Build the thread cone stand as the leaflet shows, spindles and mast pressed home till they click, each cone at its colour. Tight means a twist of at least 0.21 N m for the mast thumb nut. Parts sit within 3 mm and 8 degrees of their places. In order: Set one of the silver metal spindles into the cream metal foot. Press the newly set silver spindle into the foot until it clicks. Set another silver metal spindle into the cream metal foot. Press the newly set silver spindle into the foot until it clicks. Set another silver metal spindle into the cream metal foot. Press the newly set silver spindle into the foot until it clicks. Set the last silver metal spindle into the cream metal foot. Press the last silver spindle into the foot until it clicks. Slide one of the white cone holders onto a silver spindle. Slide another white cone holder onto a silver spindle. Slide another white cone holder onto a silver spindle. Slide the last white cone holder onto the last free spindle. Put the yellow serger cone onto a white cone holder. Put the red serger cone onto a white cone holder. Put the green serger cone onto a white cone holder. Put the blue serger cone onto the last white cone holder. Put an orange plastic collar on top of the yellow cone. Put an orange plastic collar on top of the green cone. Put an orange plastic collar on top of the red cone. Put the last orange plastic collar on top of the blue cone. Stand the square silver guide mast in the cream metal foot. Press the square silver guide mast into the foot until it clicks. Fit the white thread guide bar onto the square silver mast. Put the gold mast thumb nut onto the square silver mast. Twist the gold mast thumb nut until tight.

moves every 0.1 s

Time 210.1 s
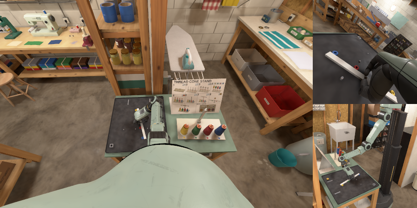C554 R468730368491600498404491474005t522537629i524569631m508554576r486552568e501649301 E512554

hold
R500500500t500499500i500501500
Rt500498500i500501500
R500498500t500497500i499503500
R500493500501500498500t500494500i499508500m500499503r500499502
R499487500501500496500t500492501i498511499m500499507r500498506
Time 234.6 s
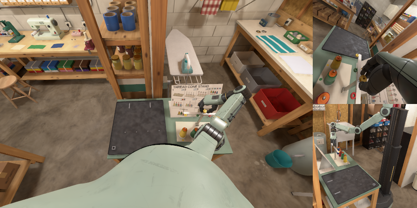C554 R587685368500600500410500543020t519536648i531575650m508575649r486551567e556630299 E512554

R499502500
R498504500t503512497
R498504500
R499503500
R500502499
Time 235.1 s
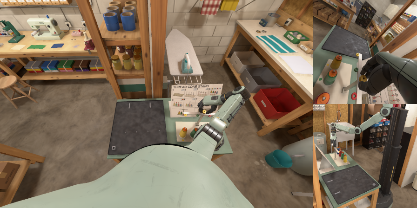C554 R587687368500600500410500543020t521536648i531575650m508575649r486551567e556631299 E512554

R501501498
R500502499
R499502500
R499504501
R500505500
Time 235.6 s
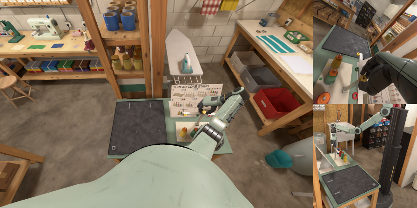C554 R587689368500600500410500543020t521536648i531575650m508575649r486551567e556631299 E512554

R500503500
Rt500512497
hold
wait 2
R500500500500515500500
R500500500500530500500
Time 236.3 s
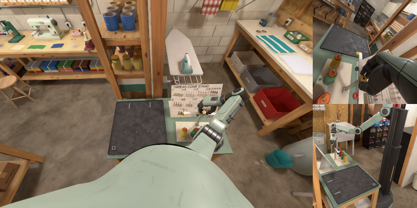C554 R587689368500600500414500551020t520536648i531575650m508575649r486551567e554634296 E512554

R499500499501536500500
R499500500501538500500
R500500500500540500500
R500500500500540500500
R499500500501539500500t504512497
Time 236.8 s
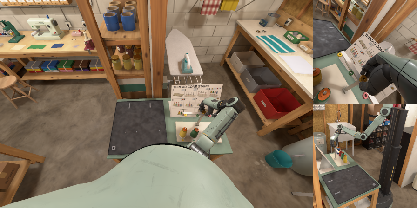C554 R587689368500600499463501593020t518536648i531574650m508575649r486551567e540650282 E512554

R500499500501538499500
R500499500500536499500
R500500501500535499500
R500499500500535499500
R500499500500534500500
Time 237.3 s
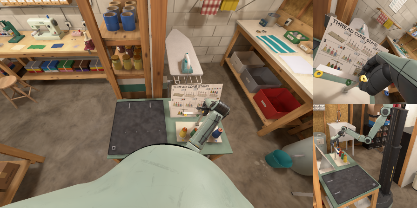C554 R587689368500600500532500595020t519536648i531575650m508575649r486551567e527657275 E512554

R500500500500533500500
R500499500500533499500
R500499500500533499500
R500499500500533499500
R500499501499534499500
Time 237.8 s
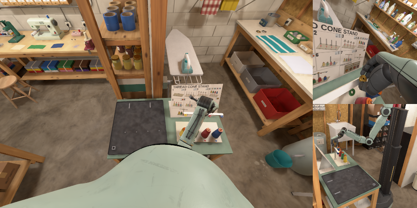C554 R587689368500600501586500551020t520536648i531575650m509575649r486551567e521658277 E512554

R500500501499536500500
R500500500500537500500
R500499500500538500500
R500500500499539500500
R500500500499540500500
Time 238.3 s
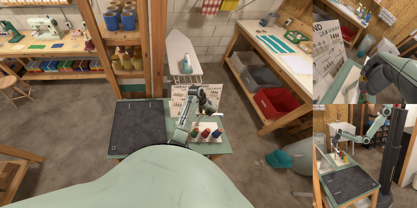C554 R587689368500600501598500482020t520536648i531575650m509575649r486551567e522652292 E512554

R501500500499540501500
R501500500499538501500
R500499500499524500500
hold
R501499499500501501500
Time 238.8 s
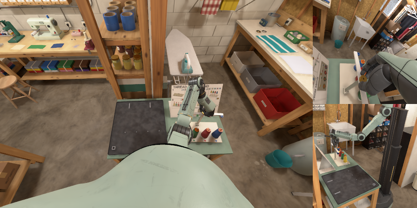C554 R587689368501600500576499435020t520536648i531575650m508575649r486551567e526642305 E512554

hold
Rt502510497i499495499m499496499
R500500500500499500500t500504499i500498500m500499500
R499499499500495500500t499500500i500501500m500501500
R499499499500482500500t500499500
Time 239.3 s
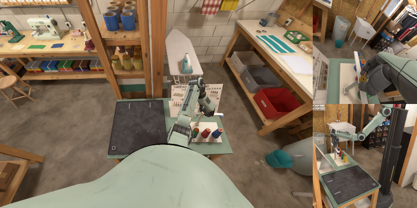C554 R587689368501600500578500438022t519535649i531575650m508575650r486551567e526642304 E512554

R499500500500468500500i500501500m500501500
R499500499500461500500t500499500i500501500m500501500
R500500499500460500500i500502500m500502500
R500500500500460500500
R500500500500462500500
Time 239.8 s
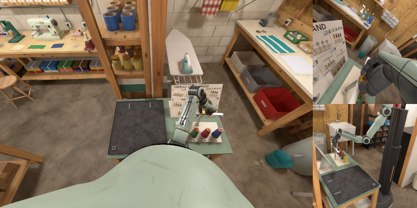C554 R587689368500600499600500502026t519533649i531578650m508578650r486551567e521654288 E512554

R500500500501464499500i500501500m500501500r500499502
R500500500501464500500m500501500r500499506
R499500499501465500500r500499508
R500500499501466500500m500501500r500499507
R500500500501467500500r500499506
